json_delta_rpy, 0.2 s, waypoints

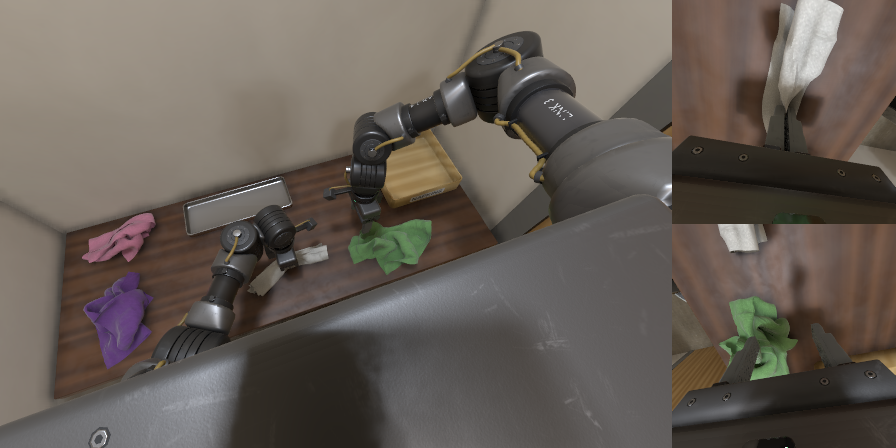R 456 -218 101, 0 1 -100, 100 -1 0, 70. L 433 5 30, 0 0 -100, -100 1 0, 3. Base. Camera 111 -22 820, 43 -16 -89, -34 -94 0

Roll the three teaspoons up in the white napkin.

{"right": {"position": {"x": -0.2, "y": -0.1, "z": -0.1}}, "left": {"position": {"x": 1.0, "y": -0.4, "z": -0.4}, "rotation": {"roll": 0.0, "pitch": -0.1, "yaw": 0.0}, "grip": 0.03}}
